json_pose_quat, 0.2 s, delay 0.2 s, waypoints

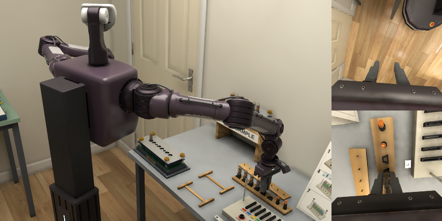R 453 -530 845, -1 0 -100, -96 27 1, 17. L 428 391 963, 0 0 -100, -100 -1 0, 36. Base. Camera -716 -944 1741, 70 57 -42, 63 -77 1
{"right": {"position": [0.453, -0.530, 0.845], "rotation": [0.002, 0.602, -0.798, -0.003], "gripper": 0.017}, "left": {"position": [0.428, 0.391, 0.963], "rotation": [0.000, -0.712, 0.703, 0.002], "gripper": 0.036}, "base": [0.000, 0.000, 0.000]}

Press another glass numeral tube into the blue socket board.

{"right": {"position": [0.453, -0.528, 0.889], "rotation": [0.001, 0.600, -0.800, -0.001], "gripper": 0.008}, "left": {"rotation": [-0.003, -0.710, 0.704, 0.004]}}
